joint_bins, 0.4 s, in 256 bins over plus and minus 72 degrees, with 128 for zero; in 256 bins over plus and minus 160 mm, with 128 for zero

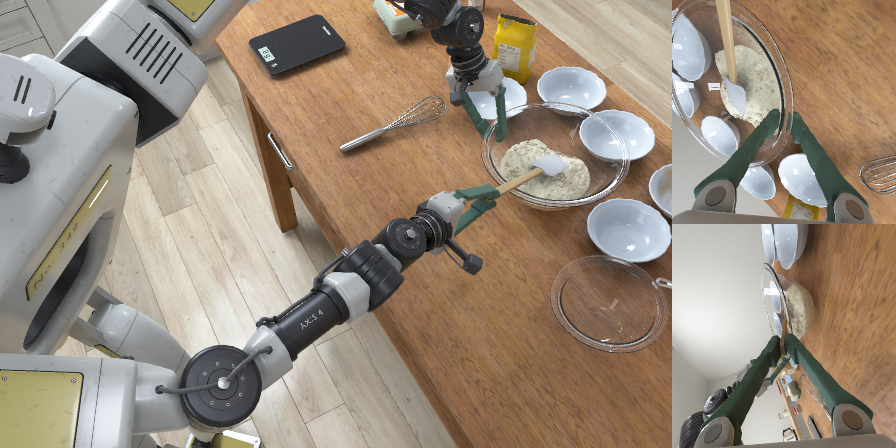R joints 92 -22 -83 46 -11 -12 -24, 659 403 152, 46 83 -33, -16 -29 -94, 6. L joints -26 121 21 83 -33 19 14, 638 612 106, 38 -9 -92, -89 22 -39, 13. Torso joints 479. Camera 716 -377 1087, -26 55 -79, 95 31 -9

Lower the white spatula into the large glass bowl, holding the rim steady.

128 128 128 129 128 128 128 96 128 128 128 128 128 128 128 0 128
